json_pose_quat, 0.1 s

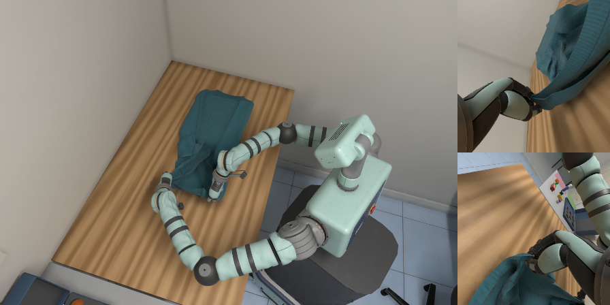R 455 230 881, 19 -9 -98, -23 96 -13, 0, tips 14 36 103, 19 47 105, 3 46 103. L 656 321 882, 47 -4 -88, -51 81 -31, 0, tips 13 -38 103, 19 -48 105, 4 -42 103. Base. Camera 85 660 2061, 33 -45 -83, -76 -65 5
{"right": {"position": [0.455, 0.230, 0.881], "rotation": [0.092, -0.120, 0.987, -0.056], "gripper": 0.000, "thumb": [0.014, 0.036, 0.103], "index": [0.019, 0.047, 0.105], "middle": [0.003, 0.046, 0.103]}, "left": {"position": [0.656, 0.321, 0.882], "rotation": [0.226, -0.297, 0.923, -0.095], "gripper": 0.000, "thumb": [0.013, -0.038, 0.103], "index": [0.019, -0.048, 0.105], "middle": [0.004, -0.042, 0.103]}, "base": [0.000, 0.000, 0.000]}

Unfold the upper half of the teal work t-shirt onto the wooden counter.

{"right": {"position": [0.449, 0.242, 0.857], "rotation": [0.095, -0.138, 0.984, -0.064], "thumb": [0.015, 0.051, 0.096], "index": [0.017, 0.035, 0.100], "middle": [0.004, 0.043, 0.102]}, "left": {"position": [0.650, 0.333, 0.858], "rotation": [0.217, -0.296, 0.924, -0.107], "thumb": [0.015, -0.052, 0.096], "index": [0.017, -0.035, 0.100], "middle": [0.003, -0.041, 0.102]}}
